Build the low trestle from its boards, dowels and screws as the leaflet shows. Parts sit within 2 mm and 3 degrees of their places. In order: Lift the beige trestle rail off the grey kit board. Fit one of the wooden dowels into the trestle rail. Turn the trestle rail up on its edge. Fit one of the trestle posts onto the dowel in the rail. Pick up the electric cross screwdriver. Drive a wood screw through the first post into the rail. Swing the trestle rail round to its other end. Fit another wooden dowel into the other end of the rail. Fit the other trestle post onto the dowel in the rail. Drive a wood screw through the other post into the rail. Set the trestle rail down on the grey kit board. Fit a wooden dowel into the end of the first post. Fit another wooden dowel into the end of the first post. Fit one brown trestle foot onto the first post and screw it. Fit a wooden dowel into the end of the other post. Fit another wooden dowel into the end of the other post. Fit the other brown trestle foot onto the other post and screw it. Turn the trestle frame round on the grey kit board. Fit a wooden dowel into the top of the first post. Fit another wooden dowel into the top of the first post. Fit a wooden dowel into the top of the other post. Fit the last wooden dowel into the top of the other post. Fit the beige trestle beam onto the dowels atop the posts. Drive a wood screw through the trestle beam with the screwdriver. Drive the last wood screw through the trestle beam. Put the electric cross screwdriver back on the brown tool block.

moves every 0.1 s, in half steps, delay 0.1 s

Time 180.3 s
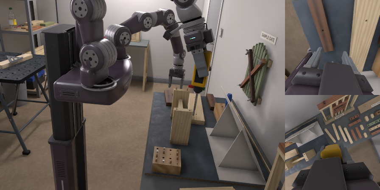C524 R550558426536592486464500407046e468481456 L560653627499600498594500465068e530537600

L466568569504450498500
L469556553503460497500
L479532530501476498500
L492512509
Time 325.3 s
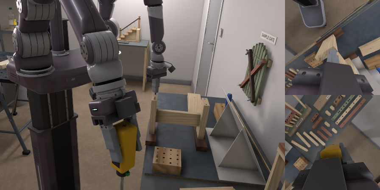C524 R496584356529592473431500427046e443493416 L521621535500600500578500563000e500498536

L544466441500522500510
L553492413500530500508
L553518395500534500510
L544536387497534500500
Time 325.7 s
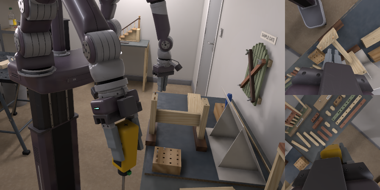C524 R497583356529592472431500427046e442492417 L529616524500600500586500552006e501496529

L532544385497532500504
L517548384498532499500
L504552386497532497504
L490556387496532499500
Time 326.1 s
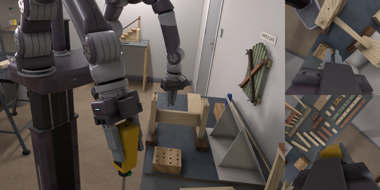C524 R497584356529592472431500427046e442492417 L537625500499600501595500530014e508506514

L479560391497530500500
L471566394497528500500
L463568400496528499500
L456570408496526499500
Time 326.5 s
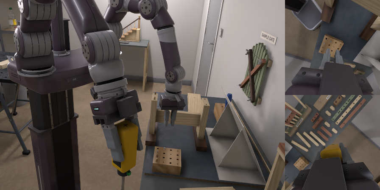C524 R497583356529592472431500427046e442492417 L534638477499600501600500509018e509520497

L451572419498524499503
L455570439498520499500
Re501500498 L468562458497514500500e480566472
L482538478
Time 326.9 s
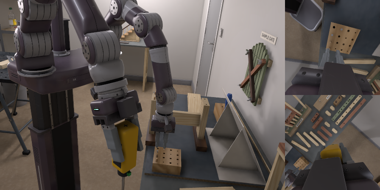C524 R497584356529592473431500427046e442492417 L526653460500600501600500491021e504534484

L493514496497502500500
hold
hold
hold
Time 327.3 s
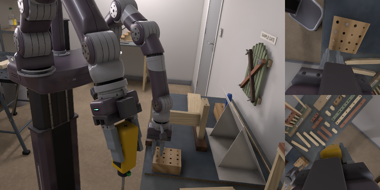C524 R497584356529592473431500427046e442492417 L523658457500600500599500488021e503540483

hold
L499518504
L499538507498502499500
L499538507
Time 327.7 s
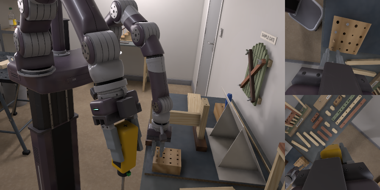C524 R496584356529592473431500427046e442492416 L523661457500600500599500488021e503541483

L499528504
L499522502
L499518502
L500510503
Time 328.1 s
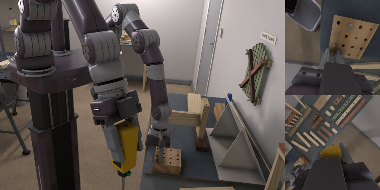C524 R497584356529592473431500427046e442492416 L523667457500600500599500488021e503548482

hold
hold
L500500503500500500479
hold
hold
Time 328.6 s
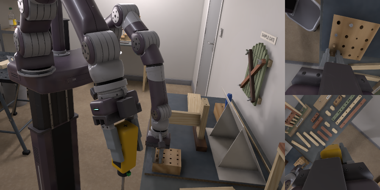C524 R497584356529592473431500427046e442492416 L524668457500600500599500488018e503549482

hold
hold
hold
L497486503
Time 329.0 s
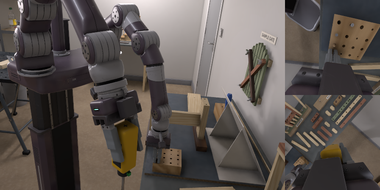C524 R497584356529592473431500427046e442492416 L524668457500600500599500488006e503549482

L500468506
L512442513500494500500
L526424528500488500500
L547414547500482500500
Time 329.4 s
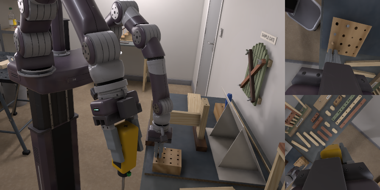C524 R497584356529592473431500427046e442492416 L525660459501600499600499490006e504543483

L563414561502476501500
L574416570502472501500
L578420574502470501500
L580424576502470501500
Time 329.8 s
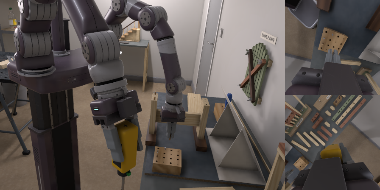C524 R497584356529592473431500427046e442492416 L538642471500600499600500508006e509527493

L581426577502468501500
L582428580503468500500
L583430581501468498500
L586434581501468498500
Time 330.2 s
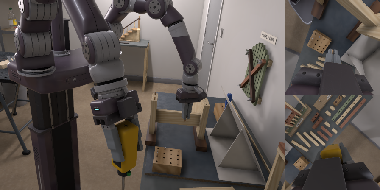C524 R497584356529592473431500427046e442492416 L555627487500600499595500530006e515517506

L586438581502466501500
L586444581502466501500
L583452581501468498500
L568472568501474498500
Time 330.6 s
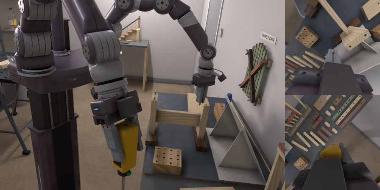C524 R497584356529592473431500427046e442492416 L573615504500600499585501552006e521513518

L551492551501480498500
L530502532501488498500
L517502517501492498500
hold
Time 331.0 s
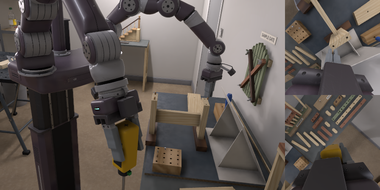C524 R497584356529592472431500427046e442492416 L583613513500600499578500563006e526517524

hold
L496498502
hold
hold
L499498502
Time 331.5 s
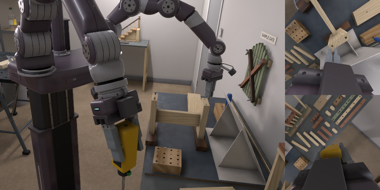C524 R497584356529592473431500427046e442492417 L583613513500600500577500563006e527517524

L499502502
L495518503
L492532503
L493530505500500500500
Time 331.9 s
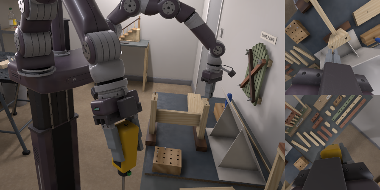C524 R497584356529592473431500427046e442492416 L583616514500600500577500563006e527518524

L497520503
L497514503
L497510500
L497510500
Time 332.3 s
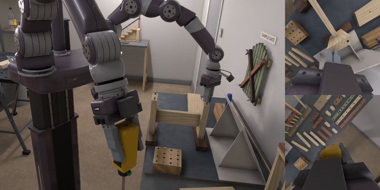C524 R497584356529592473431500427046e442492416 L583621514500600500577500563006e528521524

L496510502
hold
hold
L499502502
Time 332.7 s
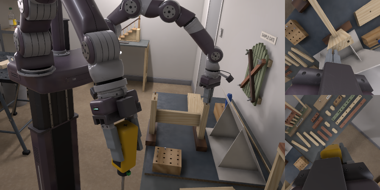C524 R496584356529592473431500427046e443492416 L583622514501600500577500563006e528522524

L499498502500500503510
L499498502502500501508
L496494502500500500500
L496480502
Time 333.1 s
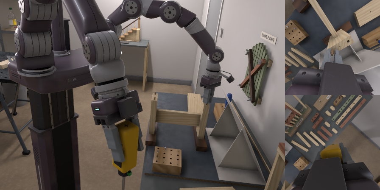C524 R497584356529592473431500427046e442492416 L583622514500600500577500563014e529523524

L495468503
L497472503
hold
L499496502
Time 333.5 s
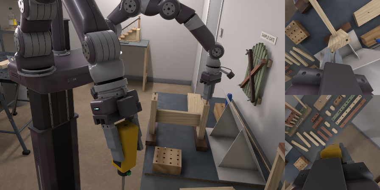C524 R497583356529592473431500427046e442492417 L582617514500600500577500563014e527519524

hold
L497498500500500500486
hold
hold
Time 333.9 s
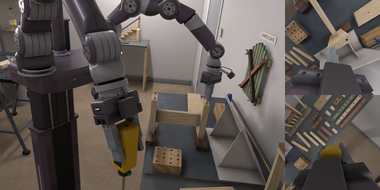C524 R497584356529592473431500427046e442492416 L583617514500600500577500563000e527519524

hold
hold
L499504502
L499510502
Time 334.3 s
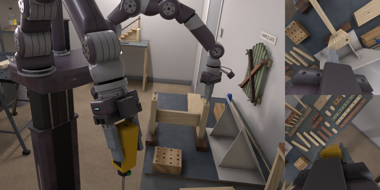C524 R497584356529592473431500427046e442492416 L582617514500600500577500563000e527519524

L497514503
L496514502
L496520502
L496524502
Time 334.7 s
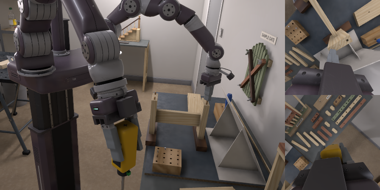C524 R496583356529592473431500427046e442492416 L583619514500600500577500563000e528520524

L496526502
L496530502
L496534502
L496536502
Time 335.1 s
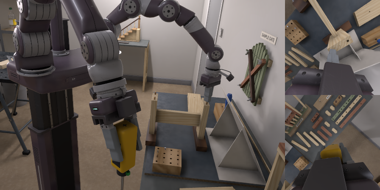C524 R496583356529592473431500427046e443492416 L583620514501600500577499563000e529522524

L496534502
hold
hold
L496500502
L490474496500504503500
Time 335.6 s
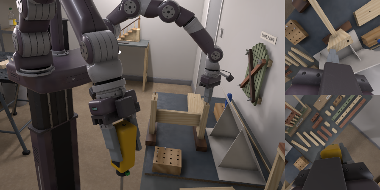C524 R496583356529592473431500427046e443493416 L583621514501600500577499563000e529523524

L463468473499514502500
L429480448500526500510
L405508429500534500508
L400532423500538500500
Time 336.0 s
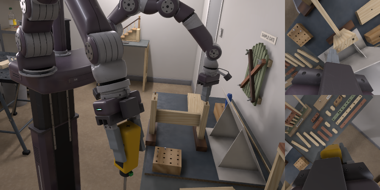C524 R498584356528592472431500427046e442492417 L576618508500600500583500555010e524515521

L403548423499538502505
L409556425499536502510
L410562426499536502500
L408564429499536502504
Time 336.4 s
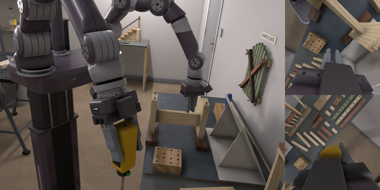C524 R496584356529592473431500427046e442492416 L556626491500600500595500531016e517515510

L406566431497534500500
Re501500498 L411568432498534499500e465550443
L417572434498534499500
L423576440497530500500
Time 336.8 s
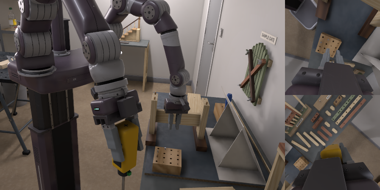C524 R497583356529592472431500427046e442492417 L538641476500600501600500506020e510523497

L438576453499524502500
L457568467499516502500
L478540483497508500500
hold
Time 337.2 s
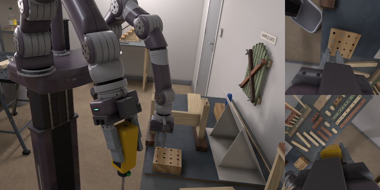C524 R497584356529592473431500427046e443492416 L525656465500600501599500488020e505536487

L497500503
hold
hold
hold
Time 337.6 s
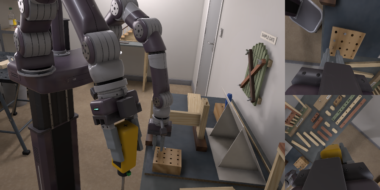C524 R497584356529592473431500427046e442492416 L524658464500600500599500487020e505538487

L502498501
L502498501
hold
hold
L499520504500502500500
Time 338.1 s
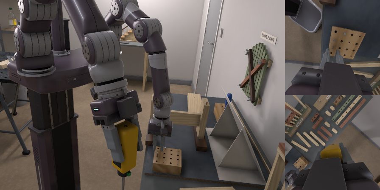C524 R497584356529592473431500427046e442492416 L525658464500600500599500487020e505538487

L500538506
L500540506
L500528503
L499522504
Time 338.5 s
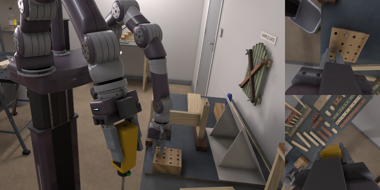C524 R497584356529592473431500427046e443492416 L525664465500600500599500487020e506543486

L499518504
L499510504
L497504503
L499500502500500500480
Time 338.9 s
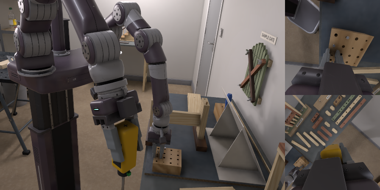C524 R497584356529592473431500427046e442492416 L525668465500600500599500487020e506547486

hold
hold
hold
hold
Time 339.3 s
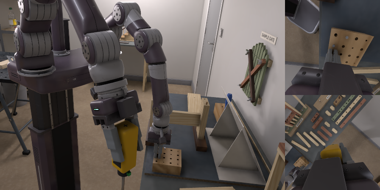C524 R497584356529592473431500427046e443492416 L525668465500600500599500487006e506547486

hold
L497486503
L499470504
L508448512500496500500
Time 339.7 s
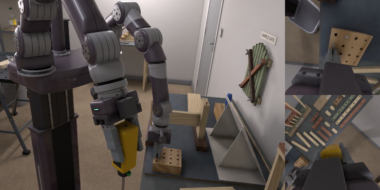C524 R497584356529592473431500427046e443492416 L525666465500600500599500487006e506546486

L521434524500492500500
L540424543500484500500
L555420559500478500500
L565422571502474501500
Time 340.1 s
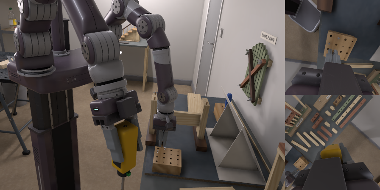C524 R496584356529592473431500427046e442492416 L530652471500600499600500495006e508534490

L570426575502474501500
L571430576503472500500
L572432579503472500500
L573434580501472498500
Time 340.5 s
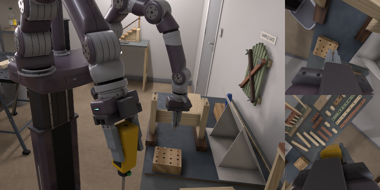C524 R497584356529592473431500427046e443492416 L545637486500600499599500514006e514522503

L573436580501472498500
L576438580501470498500
L576440583502470501500
L578442584502470501500
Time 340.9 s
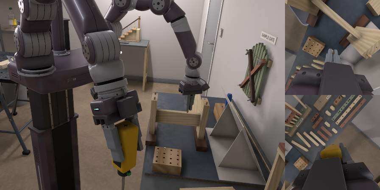C524 R497584356529592473431500427046e442492416 L560624503500600499594500534006e518514516

L576446583503470500500
L575454582501470498500
L574460579501472498500
L561480567501476498500
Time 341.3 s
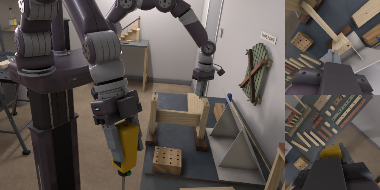C524 R497584356529592473431500427046e443492416 L576614519500600499584501554006e523512526

L543498551501482498500
L526504531501490498500
L512502516501494498500
L505498507
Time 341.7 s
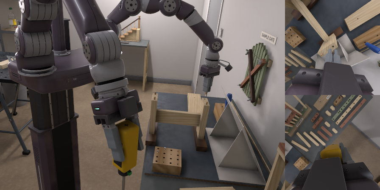C524 R497584356529592472431500427046e443492416 L584613529500600500578500563006e527516532

hold
hold
hold
hold
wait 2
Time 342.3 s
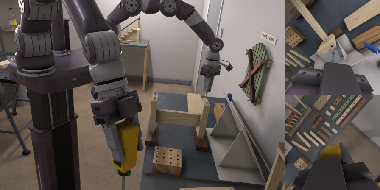C524 R497584356529592473431500427046e443492416 L585613529500600500577500563006e528517533

L494498500
hold
hold
hold
L495520503
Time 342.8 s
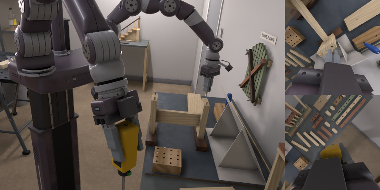C524 R497584356529592473431500427046e443492416 L584613529500600500577500563006e528517533

L492540503
L493538502
L497522500498500499500
L497514500
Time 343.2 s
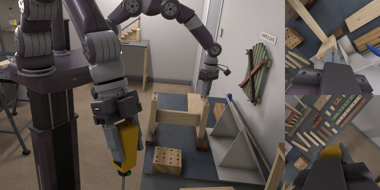C524 R497584356529592473431500427046e443492416 L584620529500600500577500563006e529520533

L496512502
L496508502
hold
hold
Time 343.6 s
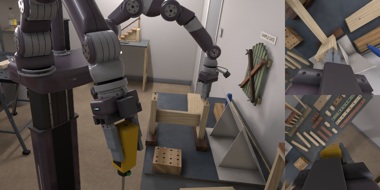C524 R497584356529592473431500427046e443492416 L584622529501600500577500563006e529522533

L496502502
L496498502499500502510
L496498502499500502508
L496498502500500500500
hold
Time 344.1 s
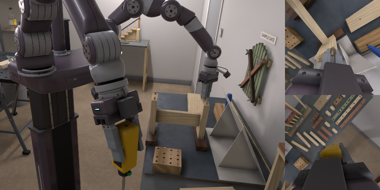C524 R497584356529592473431500427046e443492416 L584622529500600499577501563014e529522533

L497492500
L497480500
L499468502
L499472502
